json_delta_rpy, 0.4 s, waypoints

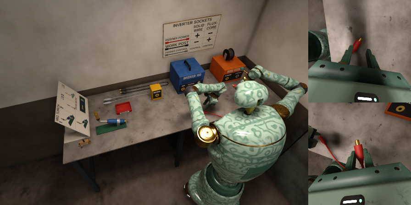R 475 -274 1017, 35 21 -91, 50 -86 -1, 23. L 465 -12 895, 9 36 -93, 96 -26 -1, 40. Base. Camera -344 649 2020, 65 -18 -74, -30 -95 -3

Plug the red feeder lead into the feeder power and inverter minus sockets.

{"right": {"position": {"x": -0.1, "y": -0.1, "z": 0.2}, "rotation": {"roll": 0.0, "pitch": 0.1, "yaw": 0.0}, "grip": 0.00}, "left": {"position": {"x": -10.4, "y": 9.7, "z": -23.8}, "rotation": {"roll": 0.1, "pitch": 0.0, "yaw": -20.7}}}
